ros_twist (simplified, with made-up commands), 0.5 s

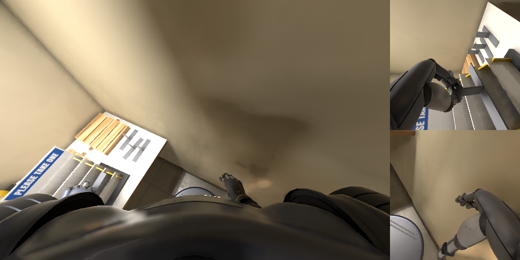R 174 -142 899, -6 11 -99, 100 8 -5, 96, tips 15 -12 123, 21 106 124, 4 106 125, -13 107 122, -28 104 102. L 173 447 1012, 40 60 -69, -89 43 -15, 0, tips 14 -39 123, 23 -53 125, 6 -53 125, -10 -43 56, -22 -42 51. Base. Camera 116 -1 1584, 50 -1 -87, -2 -100 0

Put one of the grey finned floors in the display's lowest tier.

right_twist: {linear: {x: 0.000, y: 0.000, z: 0.000}, angular: {x: 0.00, y: 0.00, z: 0.00}}
right_gripper: {position: 0.096}
right_thumb: {thumb_x: 0.000, thumb_y: 0.000, thumb_z: 0.000}
right_index: {index_x: 0.000, index_y: 0.000, index_z: 0.000}
right_middle: {middle_x: 0.000, middle_y: 0.000, middle_z: 0.000}
right_ring: {ring_x: 0.000, ring_y: 0.000, ring_z: 0.000}
right_little: {little_x: 0.000, little_y: 0.000, little_z: 0.000}
left_twist: {linear: {x: 0.004, y: 0.009, z: -0.043}, angular: {x: 0.00, y: -0.06, z: -0.06}}
left_gripper: {position: 0.000}
left_thumb: {thumb_x: 0.000, thumb_y: 0.000, thumb_z: 0.000}
left_index: {index_x: 0.000, index_y: 0.000, index_z: 0.000}
left_middle: {middle_x: 0.000, middle_y: 0.000, middle_z: 0.000}
left_ring: {ring_x: 0.000, ring_y: 0.000, ring_z: 0.000}
left_little: {little_x: 0.000, little_y: 0.000, little_z: 0.000}
cmd_vel: {linear: {x: 0.000, y: 0.000}, angular: {z: 0.000}}
